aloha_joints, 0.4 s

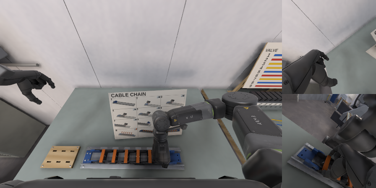R joints 71 31 -106 124 -81 78 90, 156 -107 55, 0 -4 -100, -100 -1 0, 35, tips 14 12 125, 14 79 125, 6 45 63, -10 42 56, -22 42 51. L joints 108 97 -82 128 85 -79 31, 339 401 335, 1 0 -100, -100 1 -1, 48, tips 15 -3 124, 15 -90 126, 7 -43 74, -10 -40 66, -22 -39 60. Torso joints 398. Base. Head 0 48. Camera 69 2 628, 67 0 -74, 0 -100 0
[1.880, 1.698, -1.430, 2.231, 1.483, -1.385, 0.533, 0.50, 0.015, -0.003, 0.124, 0.015, -0.090, 0.126, 0.007, -0.043, 0.074, -0.010, -0.040, 0.066, -0.022, -0.039, 0.060, 1.243, 0.548, -1.858, 2.162, -1.409, 1.366, 1.574, 0.36, 0.014, 0.012, 0.125, 0.014, 0.079, 0.125, 0.006, 0.045, 0.063, -0.010, 0.042, 0.056, -0.022, 0.042, 0.051, 0.398, 0.000, 0.000, 0.000, -0.001, 0.837]

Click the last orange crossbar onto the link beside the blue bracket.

[1.879, 1.700, -1.431, 2.228, 1.483, -1.384, 0.530, 0.50, 0.015, -0.003, 0.125, 0.015, -0.090, 0.126, 0.007, -0.043, 0.074, -0.010, -0.040, 0.066, -0.021, -0.039, 0.060, 1.223, 0.586, -1.853, 2.154, -1.407, 1.344, 1.506, 0.20, 0.016, 0.043, 0.119, 0.018, 0.049, 0.118, 0.006, 0.044, 0.063, -0.010, 0.042, 0.056, -0.021, 0.041, 0.051, 0.398, 0.000, 0.000, 0.000, 0.001, 0.837]
